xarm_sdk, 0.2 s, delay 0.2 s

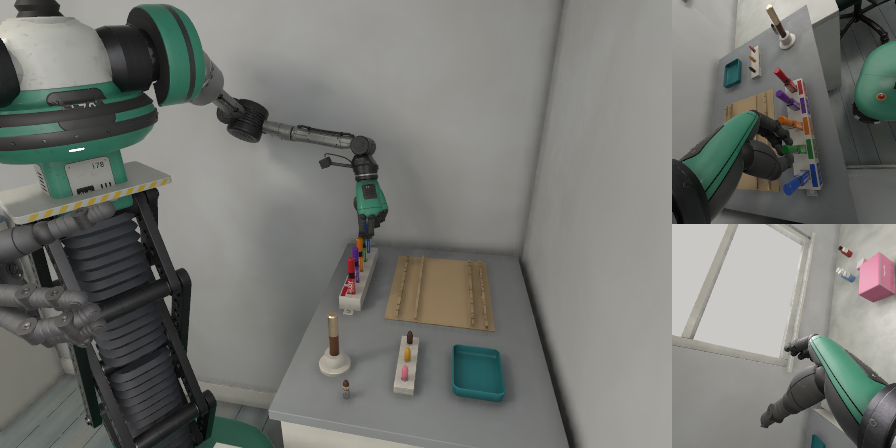R 535 -148 435, 59 79 17, 79 -53 -31, 96, tips 15 -12 123, 21 106 124, 4 106 125, -13 107 122, -28 104 102. L 255 536 116, -22 17 -96, -78 56 28, 6, tips 15 -37 123, 25 -63 125, 6 -55 123, -10 -42 56, -22 -41 51. Base. Camera 931 -231 610, -65 64 -42, 71 70 -4
right.set_servo_cartesian([535.4, -148.2, 435.0, -60.4, -69.5, -64.7])
right.set_gripper_position(850)
right.move_thumb(15.0, -12.0, 123.1)
right.move_index(21.1, 105.6, 124.2)
right.move_middle(4.0, 106.2, 125.3)
right.move_ring(-12.5, 106.7, 121.6)
right.move_little(-28.1, 104.4, 102.2)
left.set_servo_cartesian([255.1, 536.4, 115.5, 163.8, 0.2, -125.8])
left.set_gripper_position(55)
left.move_thumb(15.4, -37.5, 123.3)
left.move_index(24.7, -62.6, 125.4)
left.move_middle(5.5, -54.7, 123.2)
left.move_ring(-10.3, -41.9, 56.1)
left.move_little(-21.8, -41.3, 50.9)
base.move(0.0, 0.0, 0.0)

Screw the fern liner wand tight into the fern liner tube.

right.set_servo_cartesian([535.0, -148.5, 435.1, -60.4, -69.4, -64.8])
left.set_servo_cartesian([255.0, 537.0, 115.2, 164.8, 0.3, -90.4])
left.set_gripper_position(105)
left.move_thumb(15.5, -34.5, 123.0)
left.move_index(24.4, -66.7, 125.3)
left.move_middle(5.5, -58.5, 123.1)
left.move_ring(-9.3, -40.9, 56.3)
left.move_little(-21.1, -40.6, 51.4)
base.move(0.1, 0.1, 0.0)
